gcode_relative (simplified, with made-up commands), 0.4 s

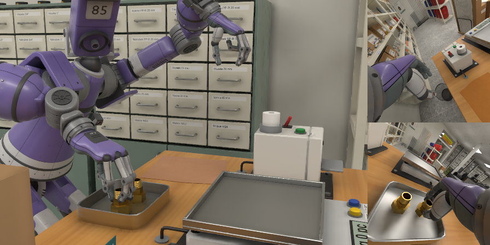R 471 -470 37, 27 -9 -96, 90 -33 28, 21, tips 15 27 123, 25 64 126, 7 61 125, -10 43 56. L 573 -2 276, 0 0 -100, -100 0 0, 42, tips 15 -18 124, 24 -75 125, 7 -75 125, -10 -40 66. Camera 842 -1110 333, -34 92 -20, 94 34 0

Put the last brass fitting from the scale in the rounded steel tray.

T1 G91 G1 X0.0 Y0.0 Z0.0 A0.0 B0.0 C0.0 S52.4
T1 M100 (thumb) 0.3 -13.9 -0.4
T1 M100 (index) 0.2 12.1 -0.4
T1 M100 (middle) 0.1 16.2 0.4
T1 M100 (ring) 0.0 -1.0 5.1
T2 G91 G1 X0.0 Y0.0 Z0.0 A0.0 B0.0 C0.0 S42.2
